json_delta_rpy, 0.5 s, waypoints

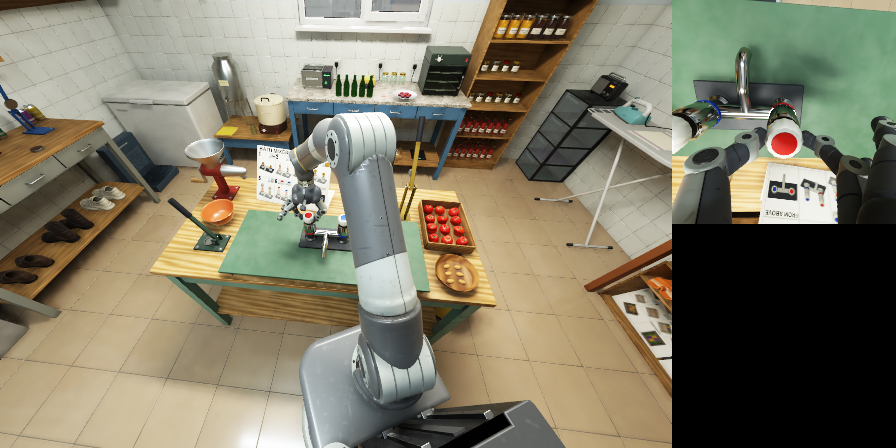R 663 29 201, 1 3 -100, 43 90 4, 40, tips 0 -33 175, 30 115 165, 0 30 178, -30 115 165. Base. Head -19 49. Camera 15 131 896, 62 -21 -76, -33 -94 0

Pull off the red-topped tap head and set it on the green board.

{"arm": {"position": {"x": -0.7, "y": -0.1, "z": 17.0}, "rotation": {"roll": 0.0, "pitch": -0.1, "yaw": 0.0}, "grip": 0.16, "thumb": {"thumb_x": 0.0, "thumb_y": 28.4, "thumb_z": -10.7}, "index": {"index_x": 0.0, "index_y": -15.2, "index_z": 9.7}, "middle": {"middle_x": 0.0, "middle_y": -44.2, "middle_z": -20.9}, "ring": {"ring_x": 0.0, "ring_y": -15.2, "ring_z": 9.7}}, "base": {"forward": 0.1, "left": 0.0, "turn_left": 0.0}, "head": {"pan": 0.1, "tilt": 0.1}}
